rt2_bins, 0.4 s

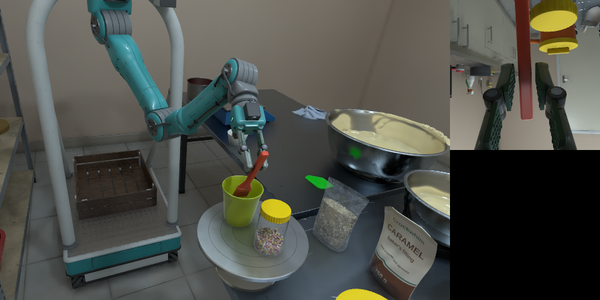R 1111 192 289, 77 -14 -62, 18 98 0, 22. Camera 1596 -143 608, -79 42 -45, 42 90 10

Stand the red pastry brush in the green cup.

0 127 129 98 128 128 128 255
